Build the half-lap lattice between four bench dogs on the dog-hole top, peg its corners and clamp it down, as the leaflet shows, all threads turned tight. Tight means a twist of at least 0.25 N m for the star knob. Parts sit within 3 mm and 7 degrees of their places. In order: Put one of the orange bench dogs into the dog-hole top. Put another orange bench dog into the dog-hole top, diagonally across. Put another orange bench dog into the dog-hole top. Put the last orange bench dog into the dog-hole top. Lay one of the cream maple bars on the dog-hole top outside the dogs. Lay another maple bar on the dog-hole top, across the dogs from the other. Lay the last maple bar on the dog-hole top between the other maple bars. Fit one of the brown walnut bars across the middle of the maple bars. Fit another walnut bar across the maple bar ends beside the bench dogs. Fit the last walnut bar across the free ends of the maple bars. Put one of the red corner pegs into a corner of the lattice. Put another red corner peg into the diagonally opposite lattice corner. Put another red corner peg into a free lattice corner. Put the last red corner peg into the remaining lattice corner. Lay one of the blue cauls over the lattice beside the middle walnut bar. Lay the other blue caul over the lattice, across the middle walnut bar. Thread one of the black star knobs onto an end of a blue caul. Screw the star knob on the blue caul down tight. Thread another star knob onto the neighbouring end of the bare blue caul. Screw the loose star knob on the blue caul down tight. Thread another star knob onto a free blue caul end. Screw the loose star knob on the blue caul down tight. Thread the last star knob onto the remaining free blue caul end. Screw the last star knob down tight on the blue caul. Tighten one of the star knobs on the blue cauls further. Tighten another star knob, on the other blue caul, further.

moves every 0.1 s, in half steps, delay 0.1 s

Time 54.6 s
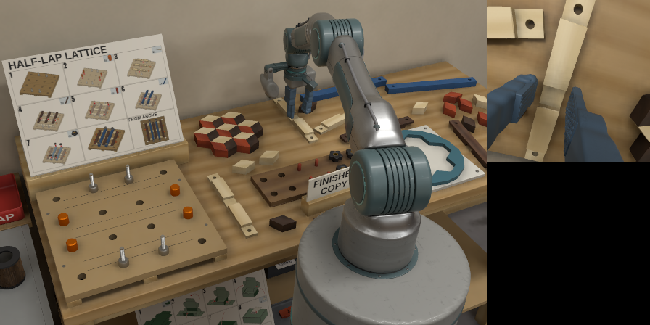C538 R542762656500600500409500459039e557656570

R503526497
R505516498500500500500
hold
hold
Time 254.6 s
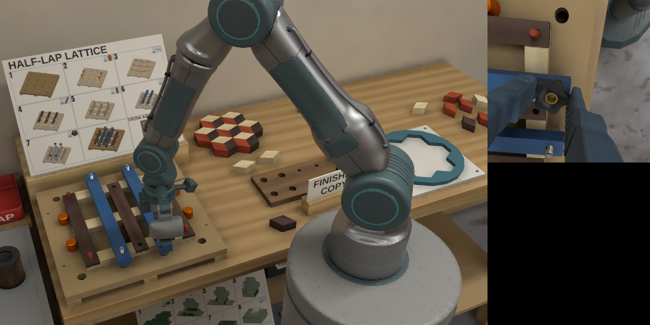C538 R461748498501600500514500401039e505600486

R482496505500612504500
R484496509501612504500
R486496512501612502500
R490496516501610502500
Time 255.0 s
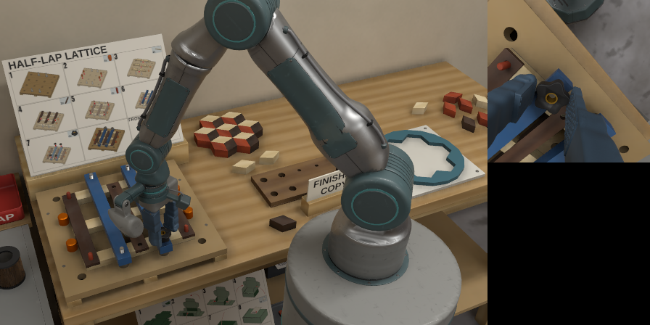C538 R457748499500600500436500423039e503601486

R494496518502610501500
R497496519501610503500
R501496519501610502500
R507498518502610500500
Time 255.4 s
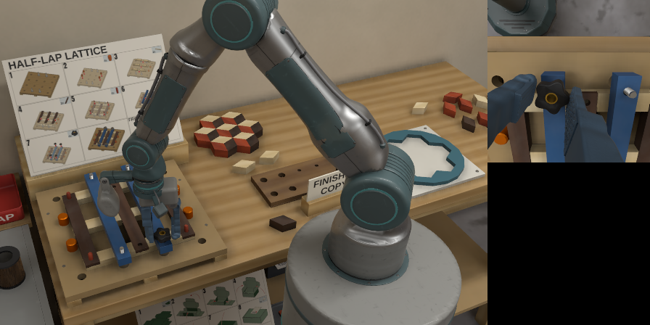C538 R455748502500600499400500496039e503602489

R511498517500612500500
R515498516500612500500
R518498512500610500500
R520498508501610499500
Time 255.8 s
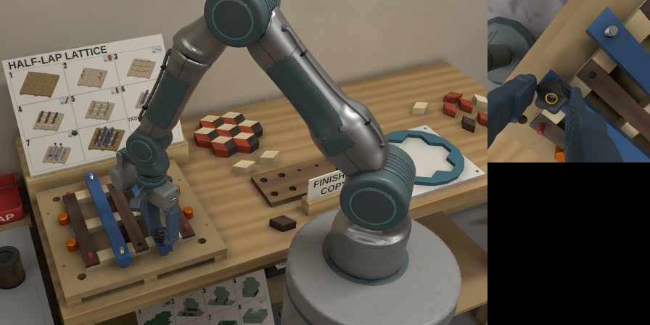C538 R456748506499600499423500563039e504602491

R520498506501604498500
R514496501501566498500
hold
hold
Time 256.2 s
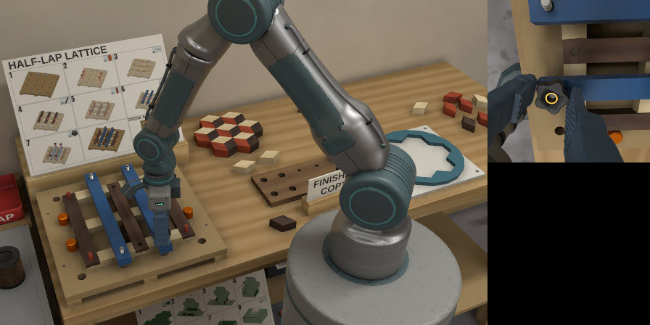C538 R459748508499600500488500599039e505601492

hold
R502496500500500500510
R502496500500492500508
R494496500500454500500
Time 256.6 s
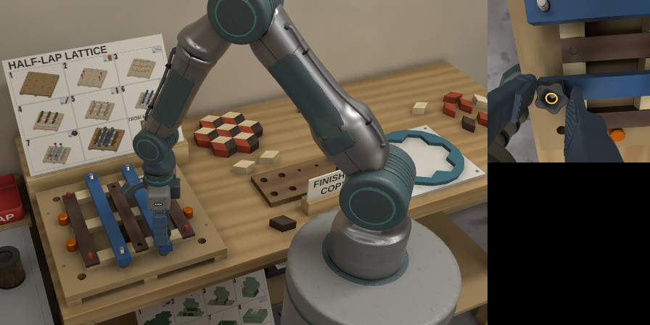C538 R459748508500600500492500600039e505601491

R486496499500414500500
R483498492500394500500
R486498487500392500500
R490498483500392500500
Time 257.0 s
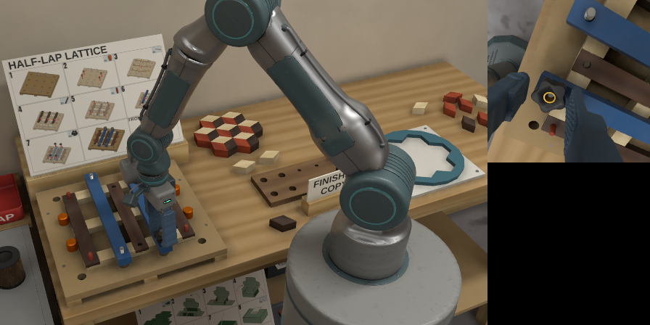C538 R456748507500600500435500576047e504602491

R493498481501390501500
R496498479501390502500
R501496478500392500500
R505496479500392500500
